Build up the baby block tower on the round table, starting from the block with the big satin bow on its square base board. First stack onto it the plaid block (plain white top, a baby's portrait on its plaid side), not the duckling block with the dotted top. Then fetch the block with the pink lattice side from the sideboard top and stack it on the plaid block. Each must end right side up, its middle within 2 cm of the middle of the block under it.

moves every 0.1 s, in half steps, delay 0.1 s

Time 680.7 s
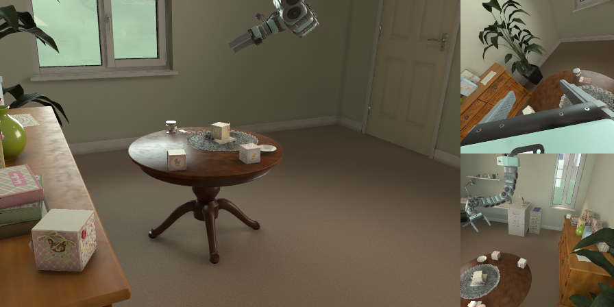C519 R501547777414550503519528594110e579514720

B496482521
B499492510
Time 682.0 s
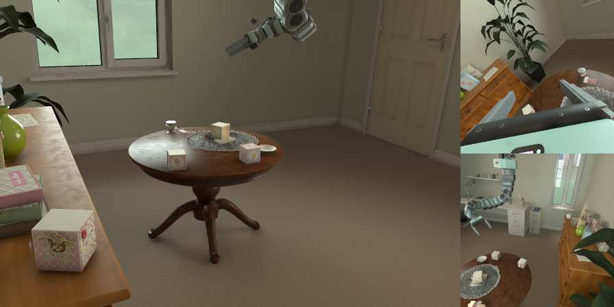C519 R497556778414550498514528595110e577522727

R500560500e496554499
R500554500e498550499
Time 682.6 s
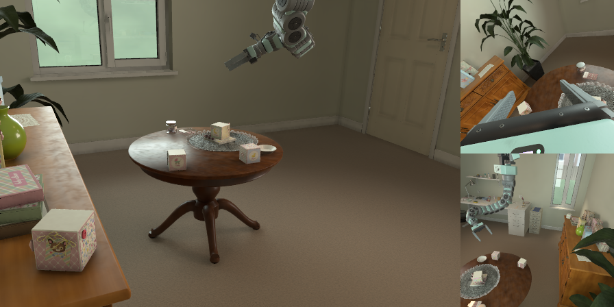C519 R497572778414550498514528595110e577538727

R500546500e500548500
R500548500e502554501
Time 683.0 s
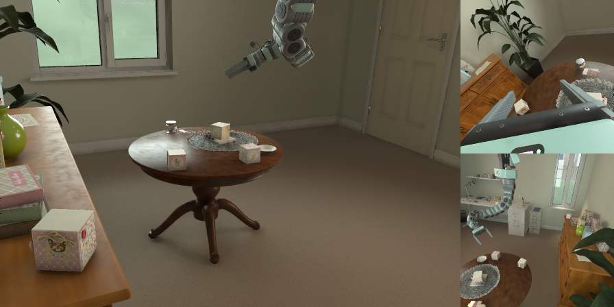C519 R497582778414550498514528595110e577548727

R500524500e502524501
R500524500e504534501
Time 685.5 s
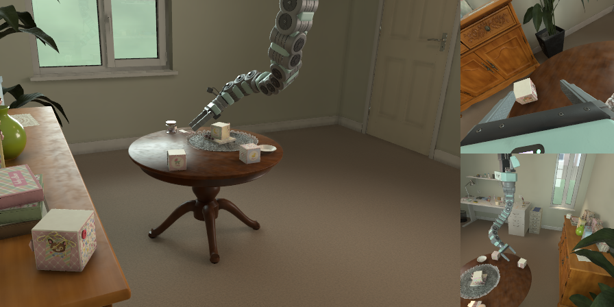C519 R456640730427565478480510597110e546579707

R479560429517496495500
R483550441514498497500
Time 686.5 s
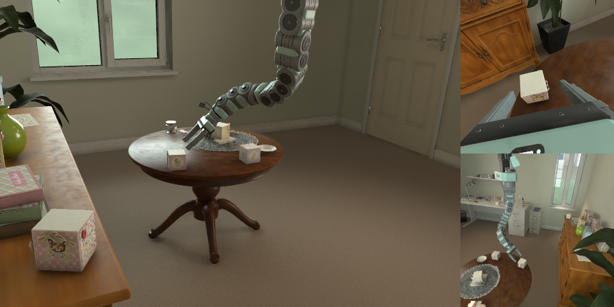C519 R452652716430569484478500598110e545586695

R472542471
R458560468499500502500
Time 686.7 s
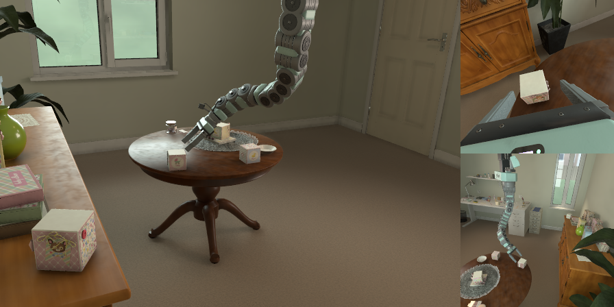C519 R449656713429568484478500598110e543588692

R452564481
R457562491501500498495
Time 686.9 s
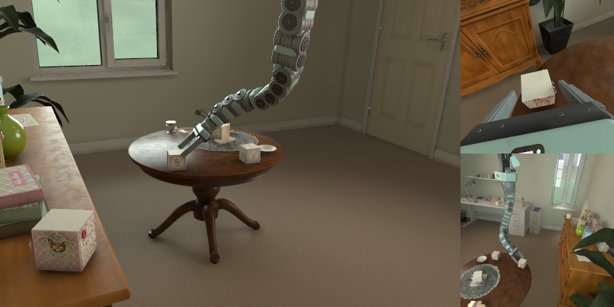C519 R444663711428567483478500597104e536590691

R463552491
R474542491501500498495
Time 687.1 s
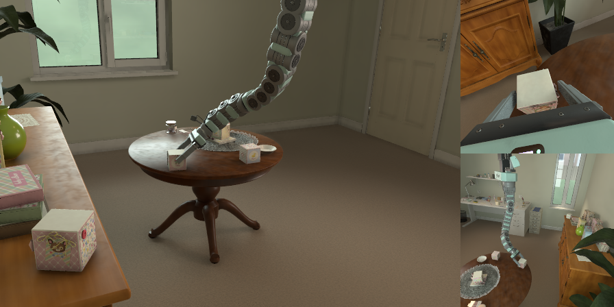C519 R441667710428568483477500597099e532590692

R480528495
R490516499503502499495
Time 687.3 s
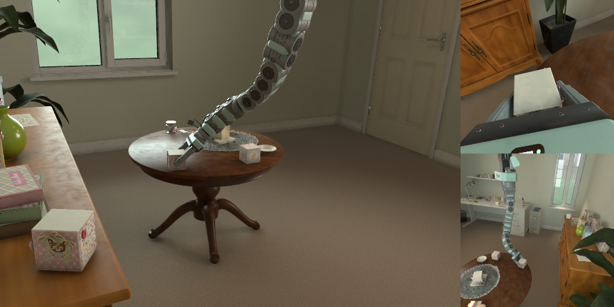C519 R438671709428568483477500597094e526590692

R497506501
R502500501501500498495
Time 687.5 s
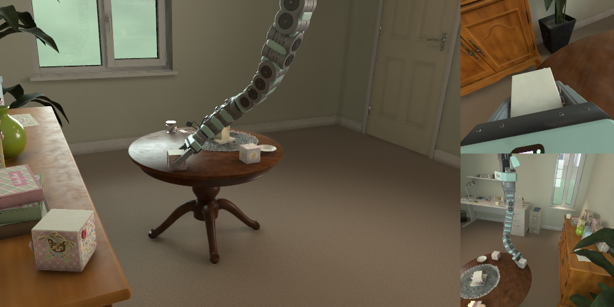C519 R437672709428568484478499598089e524590692

hold
R500500500500500500495
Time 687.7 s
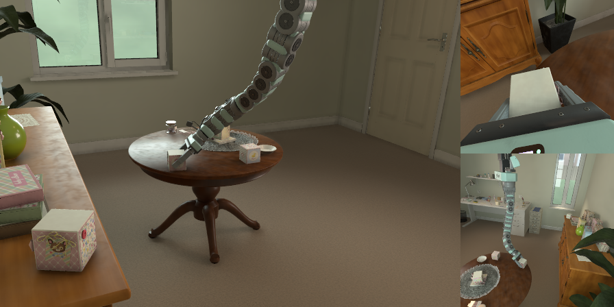C519 R437672709429568484478499598084e524590692

hold
R500502500500500500495
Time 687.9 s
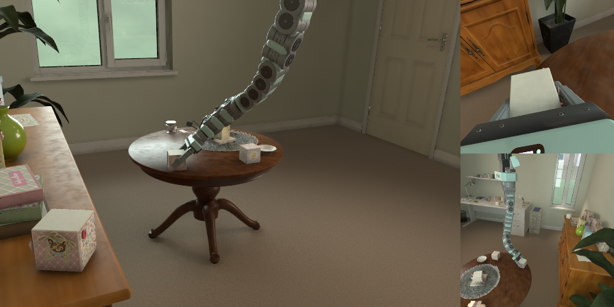C519 R437672709429568484478499598083e524590692

R500502500500500500504
hold
hold
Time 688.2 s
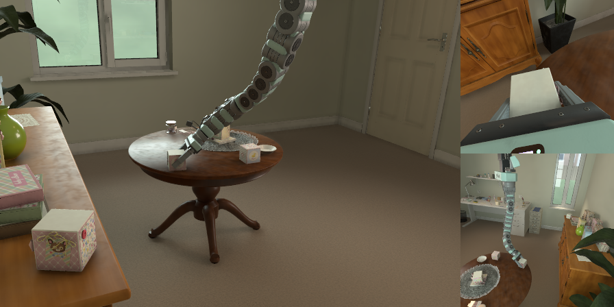C519 R437672709429568484478499598083e524590692

R502482501
R508460503
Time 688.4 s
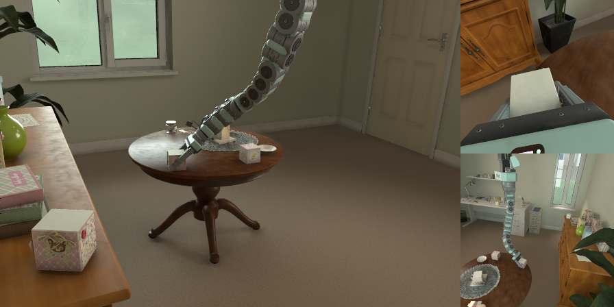C519 R437672710429568484478499598083e525590691

R518438509
R532426518
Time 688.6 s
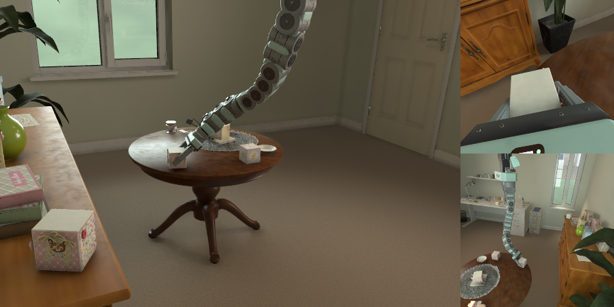C519 R438667710429569484478499598083e530589691

R549424528e570488512
R564434534497502501500
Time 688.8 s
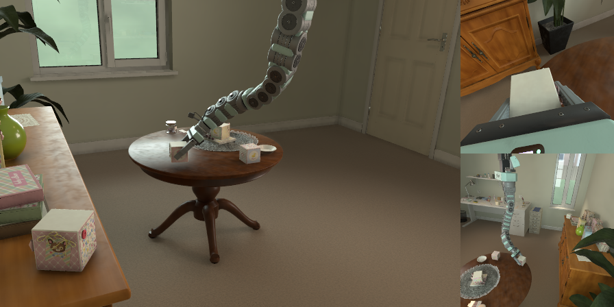C519 R442659712429569485478499598083e538587693

R570440542497508503500
R565448543497516501500
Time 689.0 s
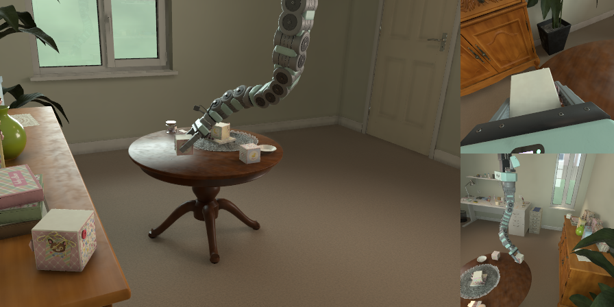C519 R449652716429569486480499598083e546586694

R547462534498526499500
R526470528499532502500
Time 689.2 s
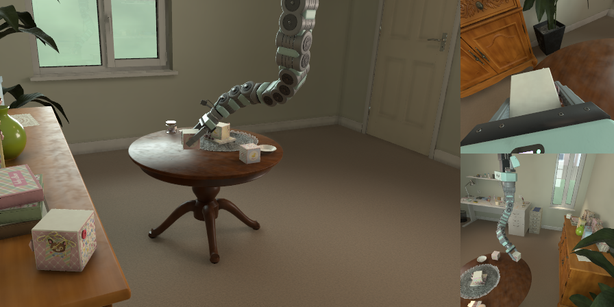C519 R455648720428569489484500599083e550585694

R516476527499536502500
R514474533499536502500
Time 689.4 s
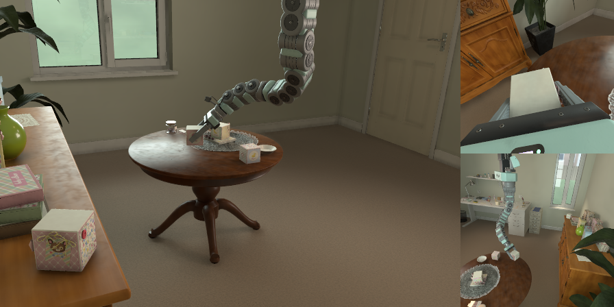C519 R458644723427569499499500600083e557583692

R514476533500534500500e521494482
R511476536500532500500
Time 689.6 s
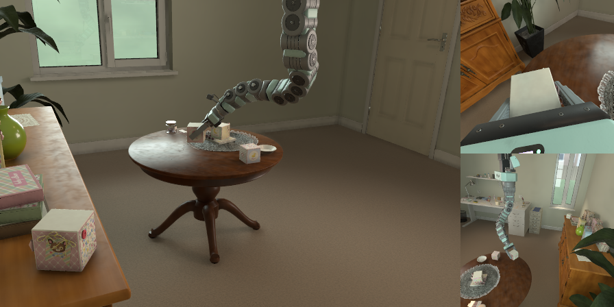C519 R460642727428569508512500599083e559582690

R507480532499528502500
R505484527501522503500
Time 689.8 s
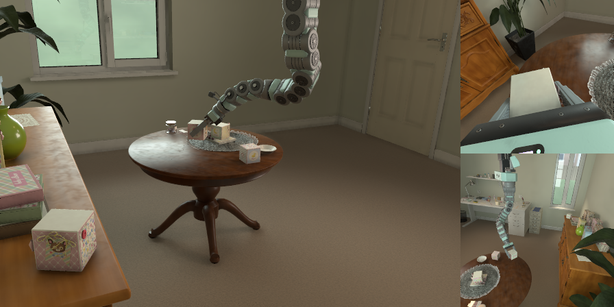C519 R461639730430569516523501597083e560582689

R503494514500512500500
hold
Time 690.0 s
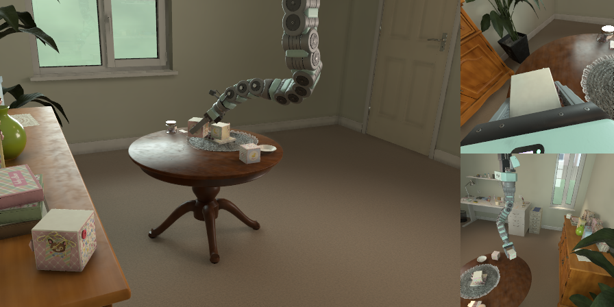C519 R461638733430568522530500595083e560582688

R501500503
R502500501500500500500
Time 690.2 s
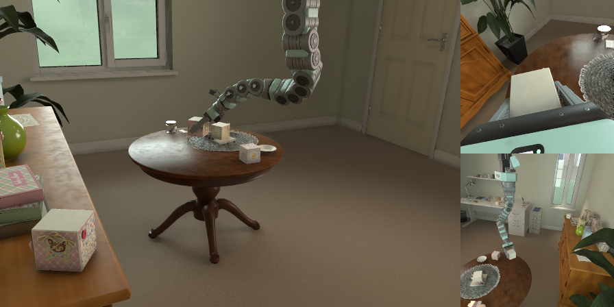C519 R461638733431569522530501595083e560582689

hold
B501497498
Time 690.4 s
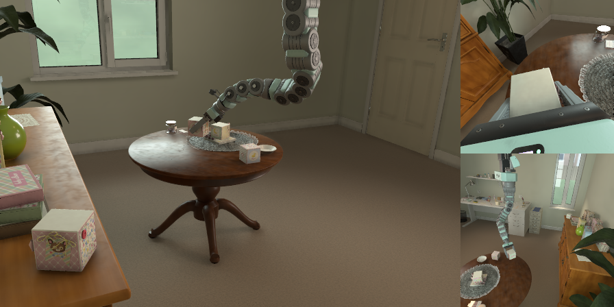C519 R461638733431569522531501595083e560582689

B502485494
B502470487
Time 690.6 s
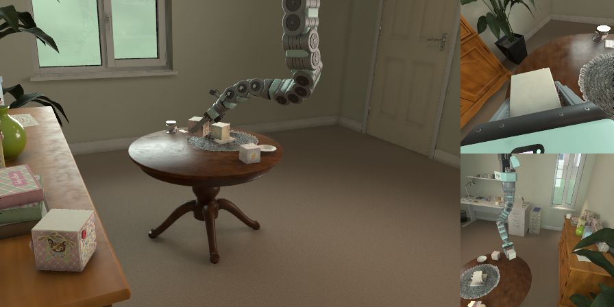C519 R462638734431569522531501595083e561582691

B503456482
B504447478
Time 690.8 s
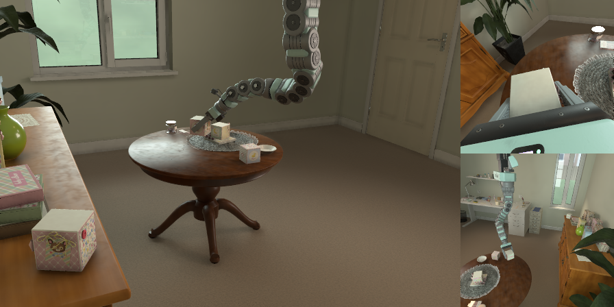C519 R466638745431569524533500594083e565582700

B504445477
B503448478
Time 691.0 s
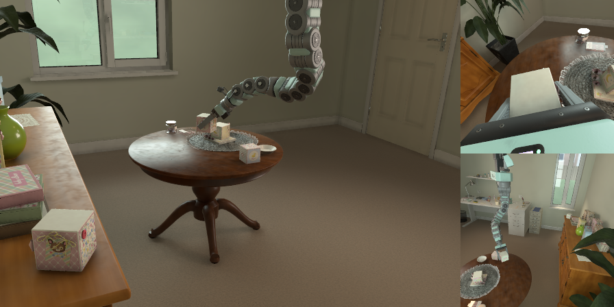C519 R472638757432569525536501593083e568582707

B503456482
B503469487
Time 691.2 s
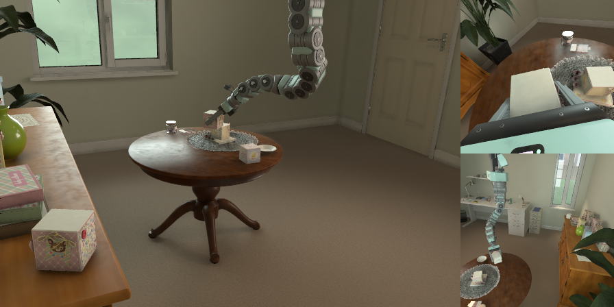C519 R482638775433569528539501592083e576582723

B502486494
hold
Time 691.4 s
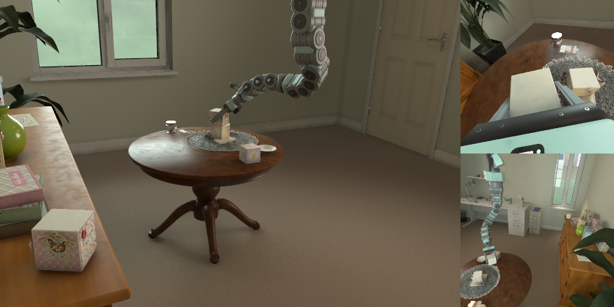C519 R486638783433569529541501591083e578582728

hold
hold
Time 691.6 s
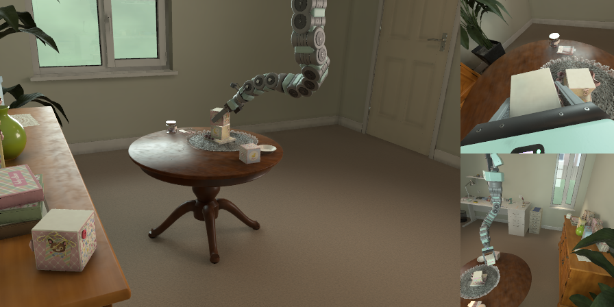C519 R485638782433569529541501591083e578582727

hold
hold
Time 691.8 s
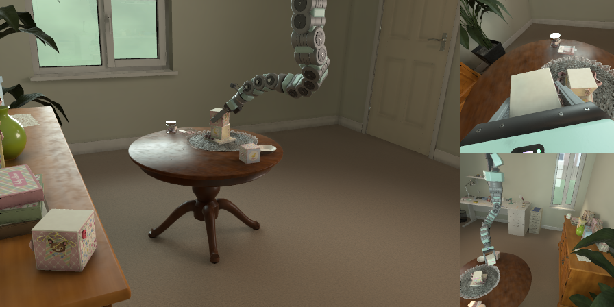C519 R485638782433569529541501591083e578582727

R501498532500504500500
R503496569500510500500
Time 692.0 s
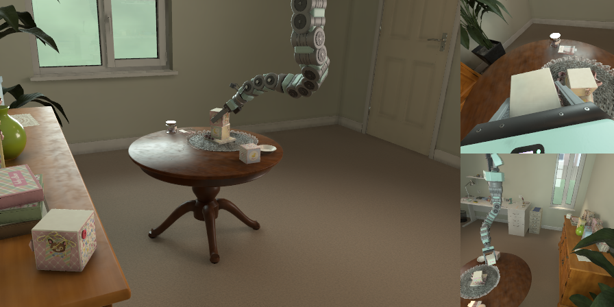C519 R485638783434569529541501591083e578582727

R502492601503514499500
R503494611503516499500
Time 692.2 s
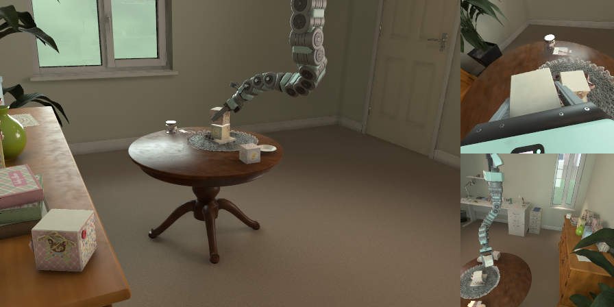C519 R485637792434568532545501590083e576581730

R506500615503516499500
R504502612503516499500
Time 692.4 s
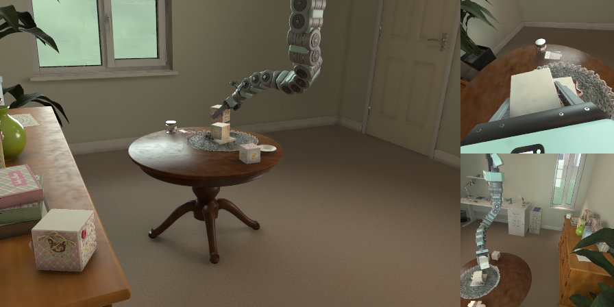C519 R486637804436568536549500587083e572580736

R504510597503514499500
R504520578501512498500
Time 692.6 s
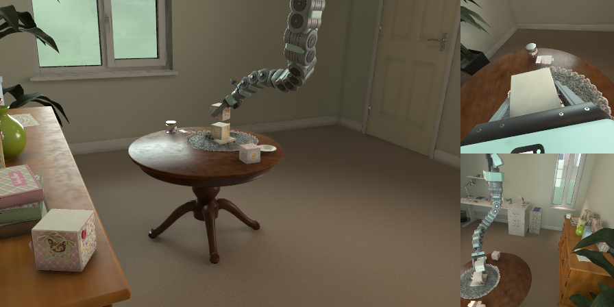C519 R486638815438568539553500585083e568578742

R503536544501508498500
R502546513
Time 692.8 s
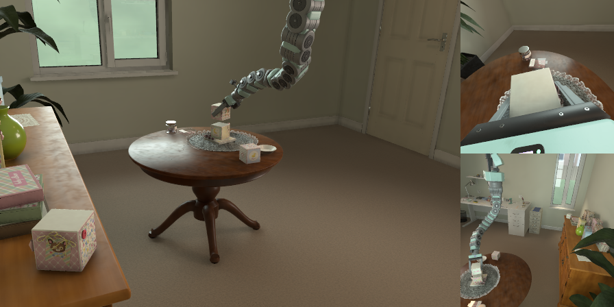C519 R487642823440569541557500582083e561578747

R501540498
R500528500
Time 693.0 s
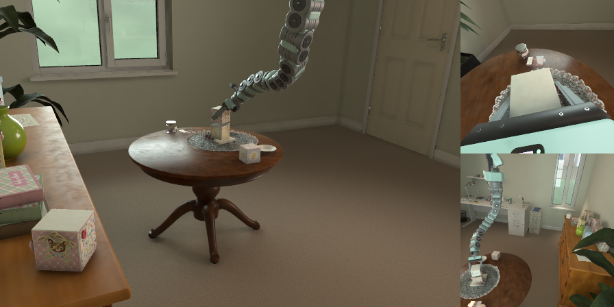C519 R487646823440569542557500582083e559579747

R500514500
hold
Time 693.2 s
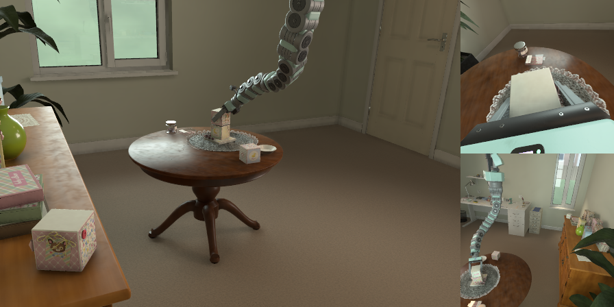C519 R487648823441568542557499582083e558580747

hold
hold
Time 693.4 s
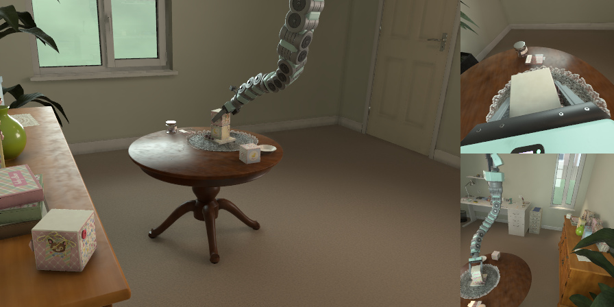C519 R487648823441568542557499582083e558580747

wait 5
R501502498500500500512
hold
hold
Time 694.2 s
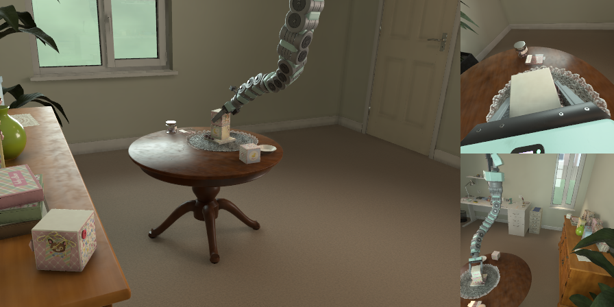C519 R487648823440568542557499582083e558580746

hold
hold
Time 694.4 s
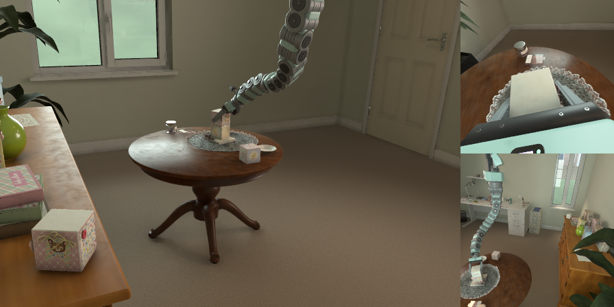C519 R487648822440568542557499582091e558580746

hold
R508486494500500500515
